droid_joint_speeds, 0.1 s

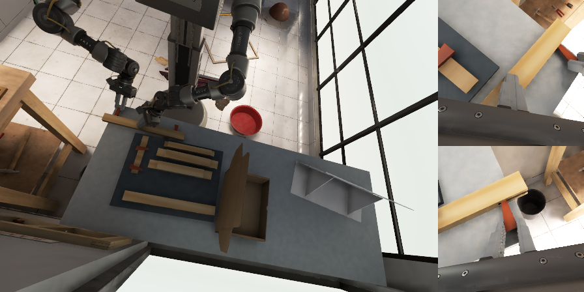R joints 55 26 -103 107 -58 -78 -15, 462 -167 869, 64 -8 -77, -14 -99 -1, 20. L joints 65 14 -108 85 -22 -26 -94, 531 -36 883, 35 -51 -79, -83 -56 -1, 0. Torso joints 891. Base. Camera 948 267 1803, -43 10 -90, -23 95 21

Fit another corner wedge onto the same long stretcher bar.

[0.18, -0.10, -0.27, -0.09, 0.06, 0.13, 0.17, 1.00, 0.00, 0.01, 0.00, 0.01, 0.01, 0.00, 0.00, 1.00, 0.001, 0.000, 0.000, 0.00]
